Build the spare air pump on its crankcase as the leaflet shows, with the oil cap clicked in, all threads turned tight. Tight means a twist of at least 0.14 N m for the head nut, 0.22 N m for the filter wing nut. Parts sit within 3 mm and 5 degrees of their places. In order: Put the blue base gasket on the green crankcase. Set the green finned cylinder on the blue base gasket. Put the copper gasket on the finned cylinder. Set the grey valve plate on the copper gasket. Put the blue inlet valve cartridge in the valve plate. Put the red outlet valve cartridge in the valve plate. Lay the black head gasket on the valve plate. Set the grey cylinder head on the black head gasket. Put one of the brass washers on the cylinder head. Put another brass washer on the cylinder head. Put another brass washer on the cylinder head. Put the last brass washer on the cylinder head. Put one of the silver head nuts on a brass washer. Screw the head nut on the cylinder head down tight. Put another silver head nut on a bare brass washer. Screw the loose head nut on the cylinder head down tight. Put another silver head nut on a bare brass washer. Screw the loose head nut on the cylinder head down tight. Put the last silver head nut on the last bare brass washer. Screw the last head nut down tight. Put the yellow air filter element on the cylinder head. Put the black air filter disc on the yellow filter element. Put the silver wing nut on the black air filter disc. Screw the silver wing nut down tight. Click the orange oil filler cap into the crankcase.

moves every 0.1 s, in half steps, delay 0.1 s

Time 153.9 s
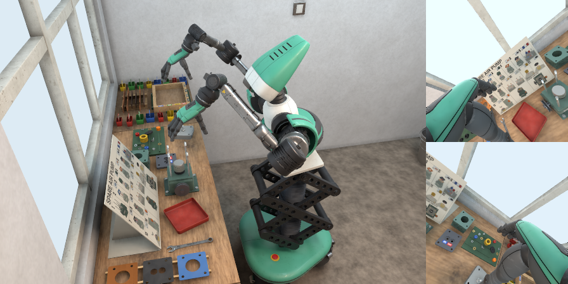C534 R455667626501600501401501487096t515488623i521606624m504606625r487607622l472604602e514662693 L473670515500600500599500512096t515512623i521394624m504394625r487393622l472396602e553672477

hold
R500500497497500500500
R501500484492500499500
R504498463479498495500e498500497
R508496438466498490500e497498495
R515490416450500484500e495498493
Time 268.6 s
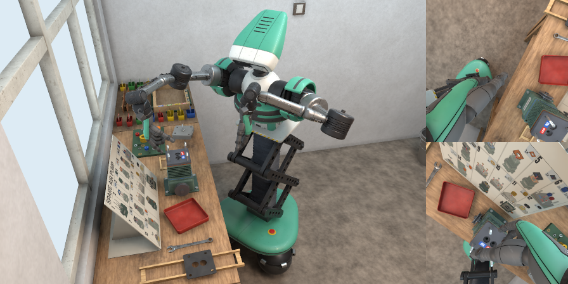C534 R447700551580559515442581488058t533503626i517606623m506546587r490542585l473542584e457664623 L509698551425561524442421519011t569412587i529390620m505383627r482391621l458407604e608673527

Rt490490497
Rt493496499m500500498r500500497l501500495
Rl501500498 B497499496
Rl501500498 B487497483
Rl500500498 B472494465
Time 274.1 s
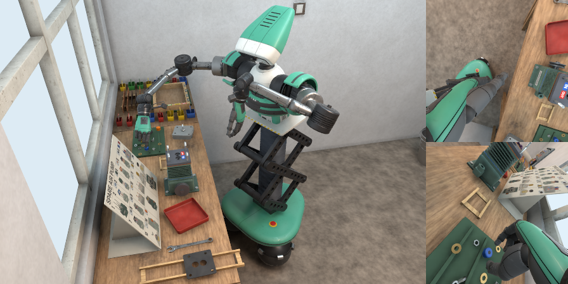C534 R406753623483598497515500401020t515522625i515572625m506543575r490541566l479539560e454687715 L505698578430561537446421529011t569412587i529390620m505383627r482391621l458407604e597673537

R500530500
R501520502e498500494
hold
R501512502
hold
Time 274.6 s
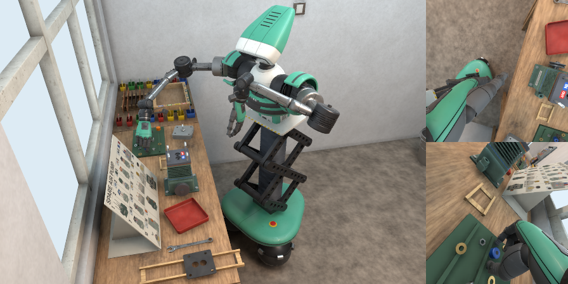C534 R406758622482598497515500401020t515522625i515572625m506543575r490541566l479539560e453689713 L505698578430561537446421529011t569412587i529390620m505383627r482391621l458407604e597673537

hold
R500500503
R500490503t501500500i500499500
R500488500i500499500
hold
hold
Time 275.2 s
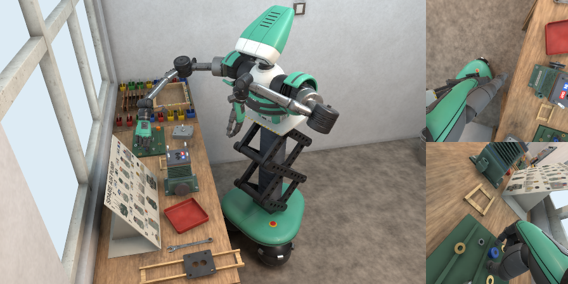C534 R406757622483598497515500401020t515522625i515571625m506543575r490541566l479539560e453688713 L504698578430561537446421529011t569412587i529390620m505383627r482391621l458407604e597673537

hold
Rt500503500i500497500
Rt500505500i500495500
Rt500505500i500495500
Rt500505500i500495500
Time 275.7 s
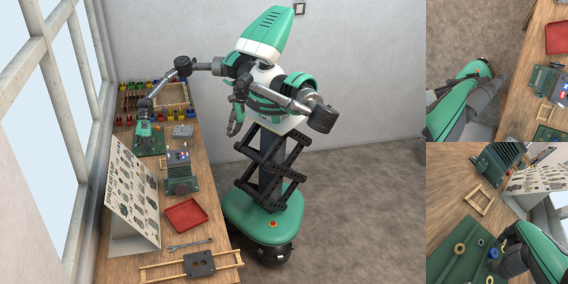C534 R406757622483598497515500401014t516526625i515567626m506543575r490541566l479539560e453688713 L504698578430561537446421529011t569412587i529390620m505383627r482391621l458407604e597673537

Rt499505500i500495500
Rt499505500i500495500
Rt499505500i500494500
Rt501504499i501495499m500500499r500500499
Rt502512496i502487496m500500497r500500497l500500498
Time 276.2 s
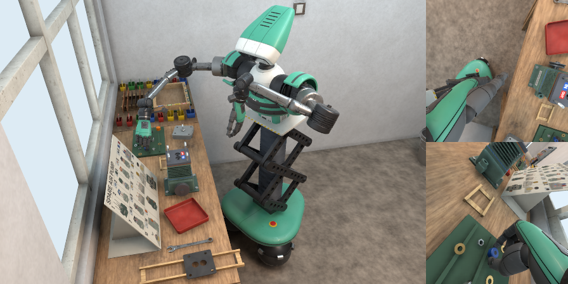C534 R406757622483598497515500401008t515530625i515563626m506544575r490541566l479539560e453688713 L504698578430561537446421529011t569412587i529390620m505383627r482391621l458407604e597673537

Rt503520493i504480492l500500497
Rt502522492i503480492m500500497r500500497
R500496500t502523492i503479492m500500497r500500497l501500497
R500492500m500500497r500500497
R500484500m500500497r500500497l501501498
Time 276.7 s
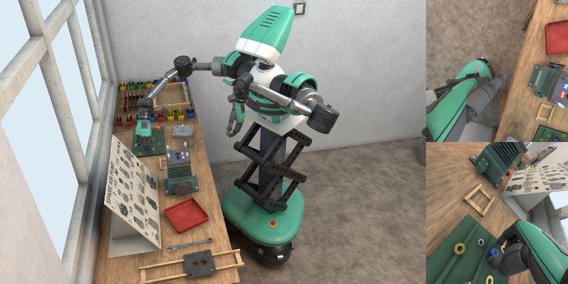C534 R406756622483598497515500401006t515531624i515561625m507544570r490540562l479539556e453688714 L504698578430561537446421529011t569412587i529390620m505383627r482391621l458407604e597673537

R500478500m500500497r500500497l500500498
R500468500
R500464500m500500497r500501497l500500498
R500476500
Rm500500497
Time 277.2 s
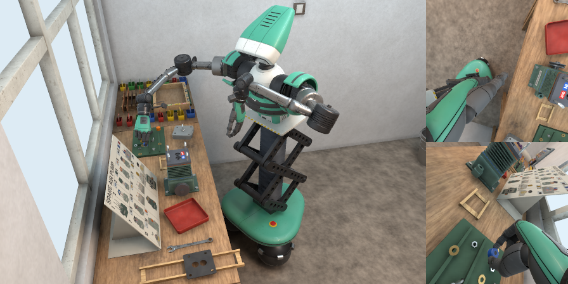C534 R406749622483598497515500401007t515531624i515562625m507544566r491541558l479539553e454686715 L504698578430561537446421529011t569412587i529390620m505383627r482391621l458407604e597673537

Rr499501499l500501499
hold
R502494499m500501499r499501499l500501499
R509474492
R516450481
R523426470r500501499l500501499
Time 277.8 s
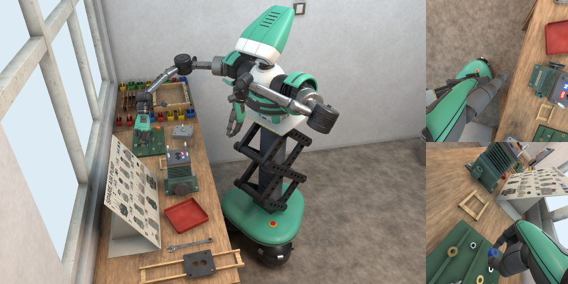C534 R407747621483598497515500401007t515531624i515562625m507545563r490542557l478541551e454685715 L504698578430561537446421529011t569412587i529390620m505383627r482391621l458407604e597673537

R526412465e499462488
R529404461
R529404461502502499500
R529404461
R530404462
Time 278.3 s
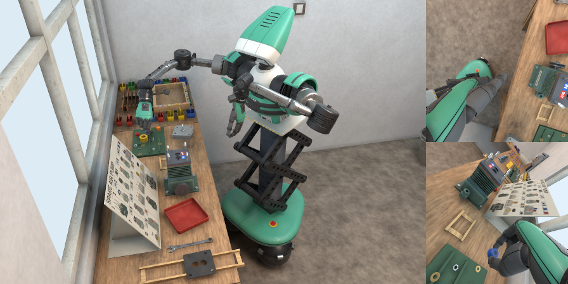C534 R414722611483599498514500401007t515531624i515562625m507545563r490543556l478542551e453675709 L504698578430561537446421529011t569412587i529390620m505383627r482391621l458407604e597673537

R534408457e502458467
R538418447500502500500e505456458
R546438434e505464451
R556464422500502500500e504476443
R560482414e506478435
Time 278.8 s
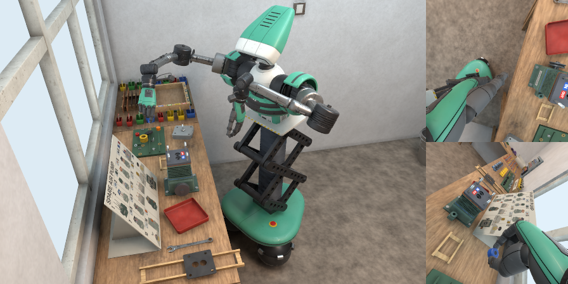C534 R424702598483599498513500401007t515531624i515562625m507545563r490543556l478542551e454667700 L505698578430561537446421529011t569412587i529390620m505383627r482391621l458407604e597673537

R560496412500502500500e510480430
R562498411e513484428
R563500412e516490425
R562500411498502501500e523486421
R562500411
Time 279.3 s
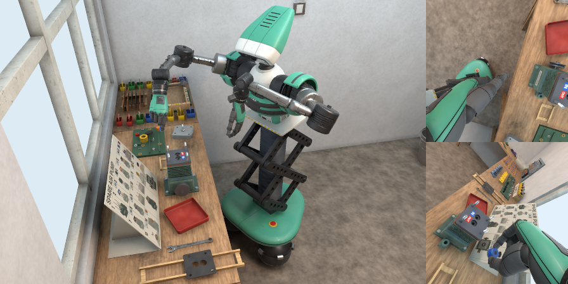C534 R441700572483599499512501401007t515531624i515562625m507545563r490543556l478542551e458661676 L504698578430561536446421529011t569412587i529390620m505383627r482391621l458407604e597673537

R560510414498502501500
R554526423500502500500
R539550444
R523570467e507520475
R510570486
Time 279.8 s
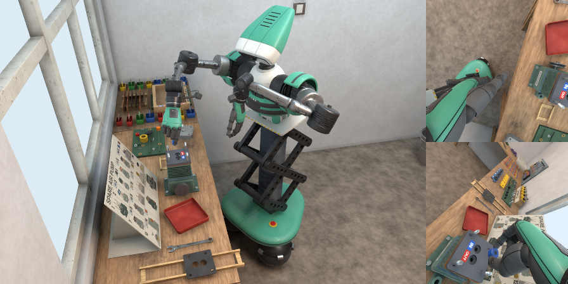C534 R454706554483598499510501401007t515531624i515562625m507545563r490543556l478542551e464663661 L505698578430561537446421529011t569412587i529390620m505383627r482391621l458407604e597673537

R505554494
R503528498
hold
hold
R500500503
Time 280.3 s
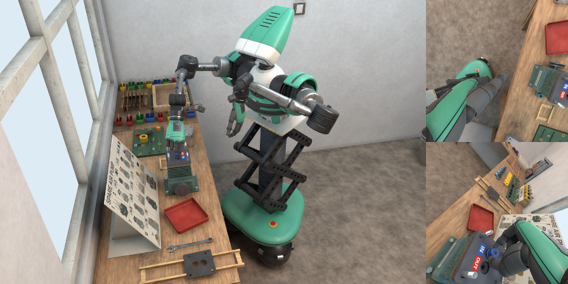C534 R455718551482598499510500401007t515531624i515562625m507545563r490543556l478542551e464667659 L504698578430561537446421529011t569412587i529390620m505383627r482391621l458407604e597673537

hold
hold
R499502498
R499506498
R499508498
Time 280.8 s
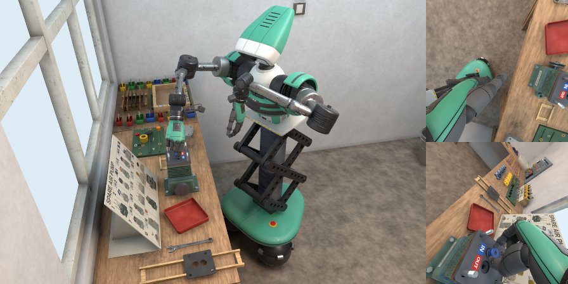C534 R455718551483598499510500401007t515531624i515562625m507545563r490543556l478542551e464667659 L504698578430561537446421529011t569412587i529390620m505383627r482391621l458407604e597673537

R500508500
R500510500
R500510500500504500500
R500506500500516500500
R500506500500528500500
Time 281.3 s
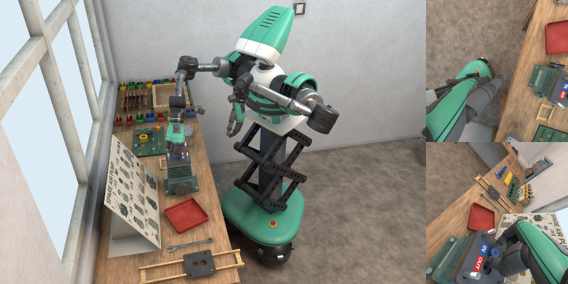C534 R455720551483598499508500400007t515531624i515561625m507545563r490543556l478542551e464667659 L505698578430561537446421529011t569412587i529390620m505383627r482391621l458407604e597673537

R499506498500534500500e513472491
R497506500500536500500
R497506500501536502500
R497506500503538500500
R499506498503538500500
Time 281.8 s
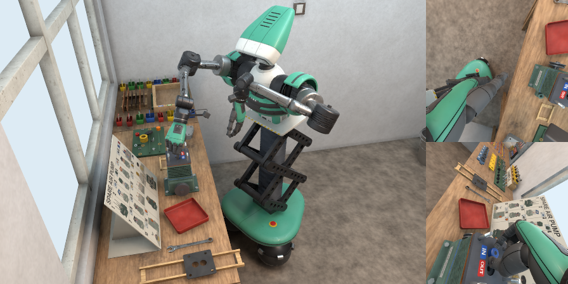C534 R455720551483599502480499402007t515531624i515561625m507545563r490543556l478542551e467662657 L505698578430561537446421529011t569412587i529390620m505383627r482391621l458407604e597673537

R499506498500536500500
R497506500500536500500e524484478
R497506500503534500500
R497506500503522500500
hold
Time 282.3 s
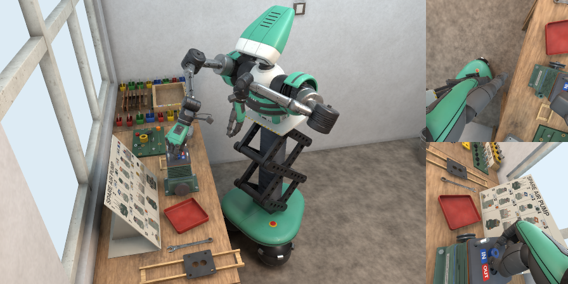C534 R455720551485599509448500414007t514531624i515561625m507545563r490543556l478542551e473658651 L505698578430561536446421529011t569412587i529390620m505383627r482391621l458407604e597673537

Rt504522492
hold
Rt503517495i503484495
Rt501506499i501494499
Rt499499500i500501500
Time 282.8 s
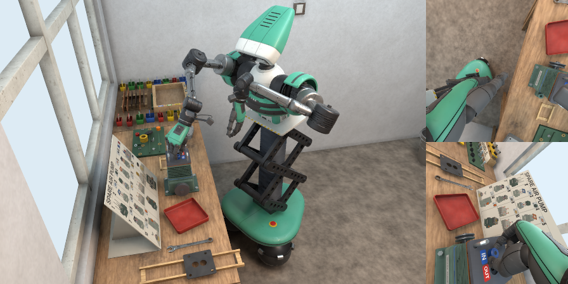C534 R455720551485599509447500415007t515531624i515561625m507545563r490543556l478542551e473658651 L505698578430561537446421529011t569412587i529390620m505383627r482391621l458407604e597673537

Rt499499500
Rt499499500i499502500
Rt500498500i500503500
Rt500495500i500506500m500500502r500499501l500499501
Ri500507500m500501504r500499502l501497503
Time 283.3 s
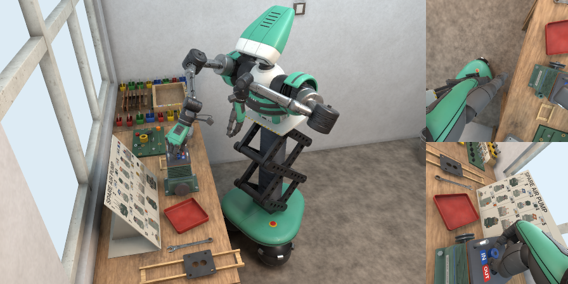C534 R455720551485599509447500415011t515529625i515564625m507545563r490543556l478542551e473658651 L505698578430561537446421529011t569412587i529390620m505383627r482391621l458407604e597673537

Rt500494500i499507500m500500505r500498506l500499504
Rm499498508r500499504l501499503
R501504502t501496500m500498505l501500506
R501490502i500503500m500500502r500500502
R500474500t501502500i500499500m500500503r500499505
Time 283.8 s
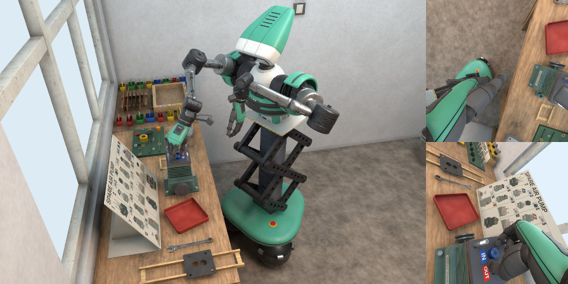C534 R455720551485599509447500415017t514524624i515570625m506543571r490541561l479539555e473658651 L505698578430561537446421529011t569412587i529390620m505383627r482391621l458407604e597673537

R498458501t501512498i502490498m500500501r500500503l500500501
R501456502t501519496i502482496m500500498r500500499l500500498
R501470502t500499500i500502500m500500501r500500502l500500501
Ri499507502r500500502
Rr500500502
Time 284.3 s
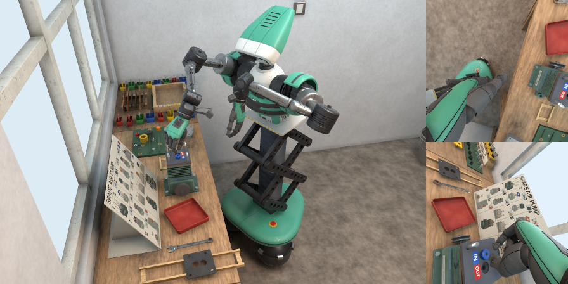C534 R455712551485598509447500415005t516533623i516563624m507543572r490540564l479539559e474655652 L505698578430561537446421529011t569412587i529390620m505383627r482391621l458407604e597673537

Rr500500501
R498496501t500495500i500503500
R485478513499498496500
R469456529500494490500e481488533
R450436544499490484500
